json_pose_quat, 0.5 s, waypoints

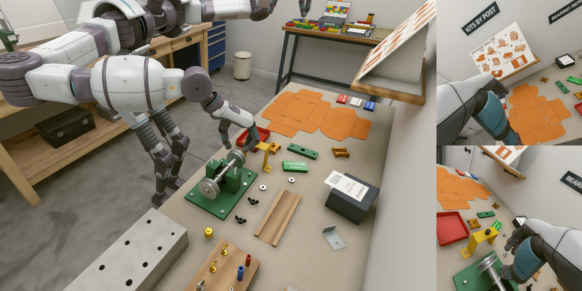R 676 -417 161, 2 1 -100, 94 34 3, 35, tips 22 29 153, 33 84 155, 9 85 155. L 659 164 462, 0 -1 -100, -100 0 0, 119, tips 22 14 152, 30 -130 154, 6 -130 154. Base. Camera 875 -1007 656, -32 71 -63, 91 42 0
{"right": {"position": [0.676, -0.417, 0.161], "rotation": [0.006, 0.575, 0.818, 0.013], "gripper": 0.035, "thumb": [0.022, 0.029, 0.153], "index": [0.033, 0.084, 0.155], "middle": [0.009, 0.085, 0.155]}, "left": {"position": [0.659, 0.164, 0.462], "rotation": [0.002, 0.707, -0.707, 0.002], "gripper": 0.119, "thumb": [0.022, 0.014, 0.152], "index": [0.030, -0.130, 0.154], "middle": [0.006, -0.130, 0.154]}, "base": [0.000, 0.000, 0.000]}

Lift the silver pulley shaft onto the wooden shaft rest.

{"right": {"position": [0.641, -0.509, 0.156], "rotation": [0.005, 0.737, 0.676, 0.004], "gripper": 0.029, "thumb": [0.022, 0.032, 0.153], "index": [0.033, 0.086, 0.155], "middle": [0.009, 0.084, 0.155]}, "left": {"position": [0.660, 0.164, 0.462], "rotation": [0.000, 0.707, -0.707, 0.000]}}
